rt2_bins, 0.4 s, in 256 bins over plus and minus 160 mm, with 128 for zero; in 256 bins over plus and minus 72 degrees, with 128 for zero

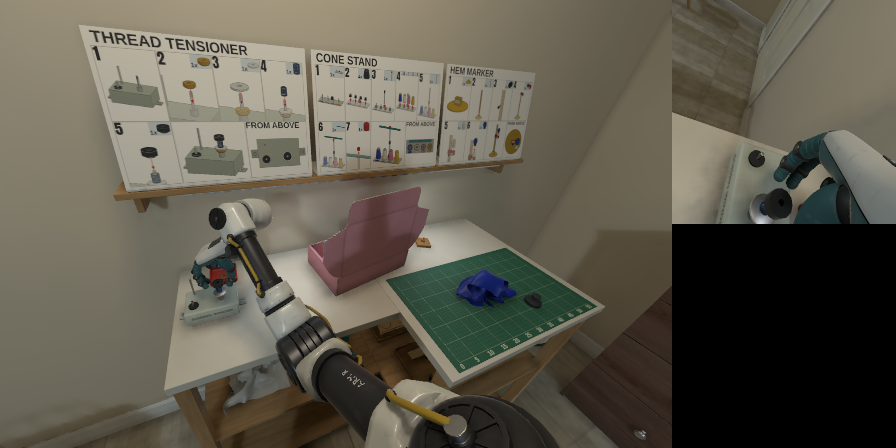R 626 -248 105, -1 0 -100, 71 71 0, 42, tips 15 19 124, 24 75 125, 6 77 126, -10 40 66, -21 39 59. Base. Head -48 28. Camera 100 -72 599, 54 -66 -52, -74 -66 7

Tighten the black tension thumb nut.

0 128 128 128 128 128 128 167 128 132 128 128 124 128 128 124 128 128 128 128 128 128 128 128 128 128 128 128
